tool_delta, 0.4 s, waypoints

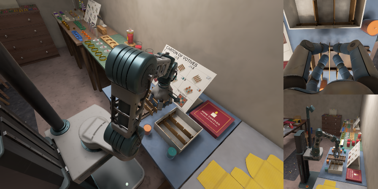R 125 582 461, 0 100 0, -99 1 14, 22, tips 0 -20 157, 21 0 157, 0 21 157, -21 0 157. Base. Camera 694, 3 73 68, 100 -4 0

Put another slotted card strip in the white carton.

R450594512500500502499t500499500i500500500m500500500r500500500 B500500500
